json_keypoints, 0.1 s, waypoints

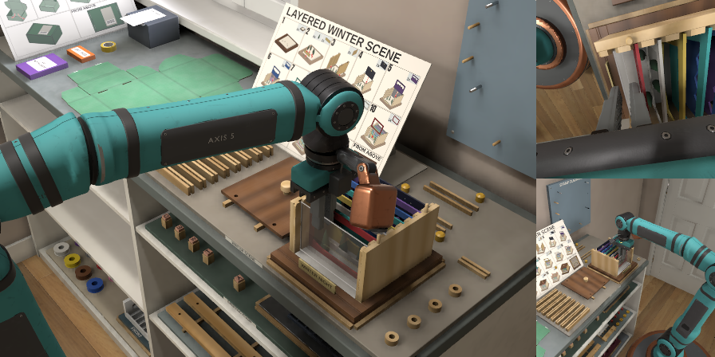R 509 42 139, 0 0 -100, 96 29 0, 12. Base. Camera 61 -754 875, 33 74 -58, 91 -40 -1
{"arm": {"points": [508.6, 41.4, 258.8, 493.5, 37.2, 138.7, 524.1, 46.6, 138.8]}, "base": [0.0, 0.0, 0.000]}

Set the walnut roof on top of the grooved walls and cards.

{"arm": {"points": [512.0, 52.4, 308.8, 497.5, 46.4, 188.7, 528.1, 55.6, 188.8]}, "base": [0.7, -0.6, 0.000]}
